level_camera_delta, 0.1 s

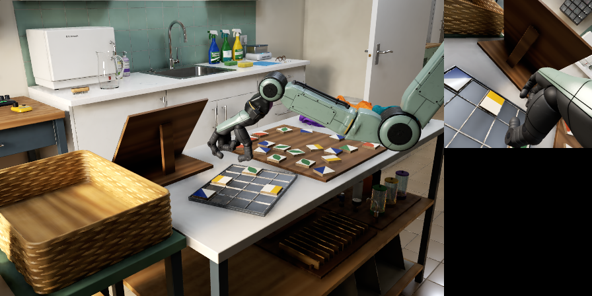R 18 429 1136, -1 100 0, -88 -1 48, 30, tips 21 22 130, 22 90 131, 8 52 89, -14 49 79. Base. Camera 488, -1 32 95, 100 2 0

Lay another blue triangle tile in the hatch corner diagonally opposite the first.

R527500548500500500501t500500500i500500500m500500500r500500500 B500500500
